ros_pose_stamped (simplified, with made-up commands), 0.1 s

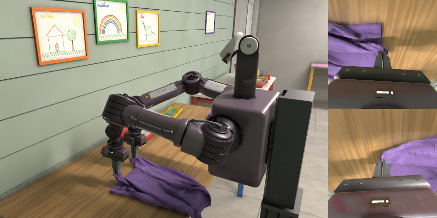R 597 -83 841, 2 3 -100, -100 -1 -2, 3. L 571 88 847, 3 -2 -100, 99 11 3, 3. Base. Camera -161 885 1486, 49 -81 -31, -86 -52 0
right_pose: {position: {x: 0.5972, y: -0.0834, z: 0.8411}, orientation: {x: -0.710, y: 0.704, z: 0.002, w: 0.017}}
right_gripper: {position: 0.0029}
left_pose: {position: {x: 0.5706, y: 0.0875, z: 0.8465}, orientation: {x: 0.669, y: 0.743, z: 0.003, w: 0.020}}
left_gripper: {position: 0.0025}
base: {forward: 0.0000, left: 0.0000, turn_left: 0.000}

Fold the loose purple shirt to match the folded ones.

right_pose: {position: {x: 0.5914, y: -0.0803, z: 0.8626}, orientation: {x: -0.710, y: 0.704, z: 0.003, w: 0.025}}
right_gripper: {position: 0.0000}
left_pose: {position: {x: 0.5658, y: 0.0890, z: 0.8668}, orientation: {x: 0.684, y: 0.729, z: 0.001, w: 0.026}}
left_gripper: {position: 0.0000}
base: {forward: -0.0002, left: 0.0000, turn_left: 0.000}
